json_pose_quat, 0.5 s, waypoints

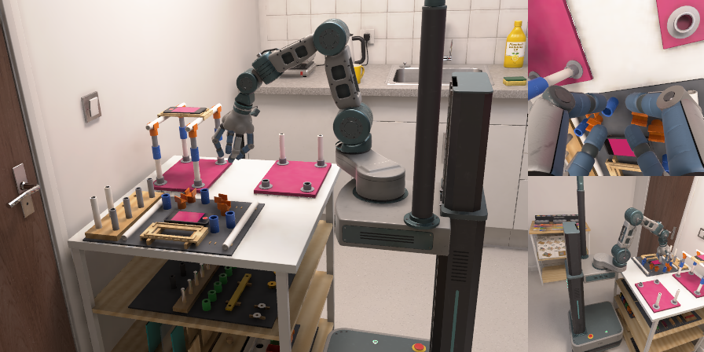R 565 -131 967, 33 -1 -94, -46 87 -17, 38, tips 0 -28 157, 29 0 158, 0 29 158, -28 0 157. Base. Camera -64 1465 1578, 28 -88 -38, -96 -29 -6
{"arm": {"position": [0.565, -0.131, 0.967], "rotation": [0.163, -0.247, 0.954, -0.049], "gripper": 0.038, "thumb": [0.000, -0.028, 0.157], "index": [0.029, 0.000, 0.158], "middle": [0.000, 0.029, 0.158], "ring": [-0.028, 0.000, 0.157]}, "base": [0.000, 0.000, 0.000]}

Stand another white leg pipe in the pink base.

{"arm": {"position": [0.723, -0.006, 0.969], "rotation": [0.224, -0.321, 0.918, -0.060], "middle": [0.000, 0.028, 0.158]}}
